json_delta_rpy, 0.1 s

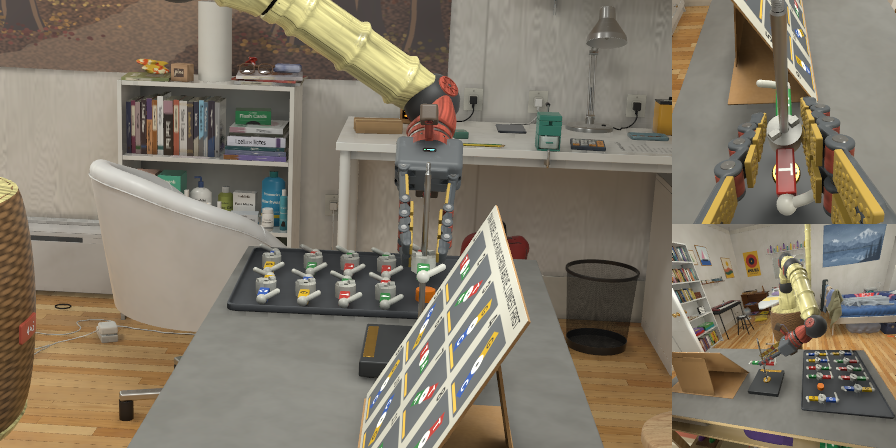R 738 -17 158, -3 -82 -57, -100 2 1, 30. Camera 696 -1428 527, -5 97 -24, 100 6 3

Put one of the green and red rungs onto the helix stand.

{"arm": {"position": {"x": -0.1, "y": 0.1, "z": -18.2}, "grip": 0.00}}
